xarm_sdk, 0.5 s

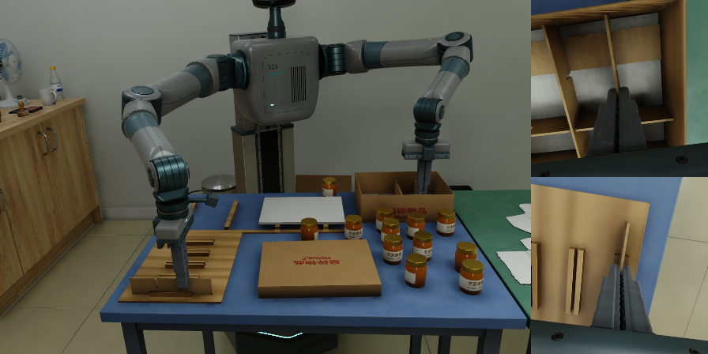R 694 -573 37, 0 0 -100, 87 -50 0, 2. L 600 209 45, -1 0 -100, 49 87 -1, 2. Base. Camera 1588 -747 603, -86 38 -35, 42 91 -5
right.set_servo_cartesian([693.6, -572.5, 36.6, 180.0, -0.1, 60.0])
right.set_gripper_position(15)
left.set_servo_cartesian([599.6, 209.2, 45.0, -179.7, -0.5, 150.7])
left.set_gripper_position(13)
base.move(0.0, 0.0, 0.0)

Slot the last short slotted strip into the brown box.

right.set_servo_cartesian([693.5, -572.7, 37.0, 180.0, -0.1, 60.0])
right.set_gripper_position(1)
left.set_servo_cartesian([599.6, 209.0, 45.6, -179.8, -0.5, 150.6])
left.set_gripper_position(92)
base.move(0.0, 0.1, 0.0)
